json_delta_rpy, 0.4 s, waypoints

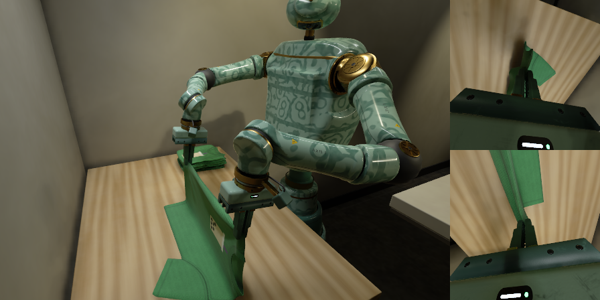R 514 -4 179, 14 1 -99, 99 3 14, 4. L 499 384 179, 14 0 -99, 99 3 14, 4. Base. Camera 694 754 560, -36 -84 -40, -92 39 0

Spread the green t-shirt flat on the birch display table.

{"right": {"position": {"x": 23.6, "y": 0.4, "z": 5.4}, "rotation": {"roll": -0.3, "pitch": -0.4, "yaw": 0.1}, "grip": 0.00}, "left": {"position": {"x": 23.8, "y": 2.6, "z": 4.2}, "rotation": {"roll": 0.2, "pitch": -0.2, "yaw": 0.1}, "grip": 0.05}, "base": {"forward": 0.0, "left": 0.1, "turn_left": 0.0}}
